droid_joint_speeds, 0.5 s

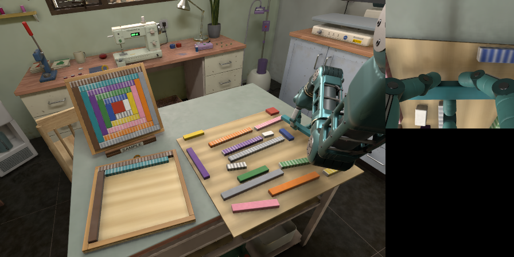R joints 61 22 92 12 -74 163, 333 -409 65, 0 0 -100, -73 69 0, 30, tips 0 -22 152, 19 11 152, -21 12 152. Torso joints 695. Base. Camera 73 330 583, 64 -48 -60, -64 -76 -7

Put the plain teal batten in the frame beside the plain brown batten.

[-0.32, 0.04, 0.41, 0.24, -0.53, -0.22, 0.90, 0.000, 0.000, 0.000, 0.000, 0.000, 0.000, 0.000, 0.000, 0.000, 0.000, 0.000, 0.000, 0.000]
